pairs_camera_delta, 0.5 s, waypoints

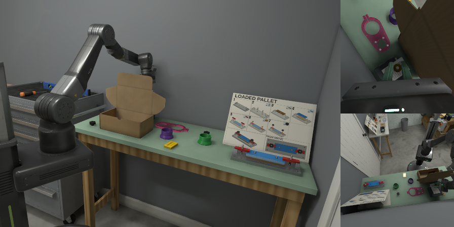R -147 -122 1436, 4 100 -3, -72 1 -69, 22. Base. Camera 1382, 7 -95 -30

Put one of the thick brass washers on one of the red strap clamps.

position x=+170 y=+43 z=-85 rotation rx=+5.9 ry=-8.0 rz=+3.5 grip=-2 | base forward=+0 left=+0 turn_left=+0.0
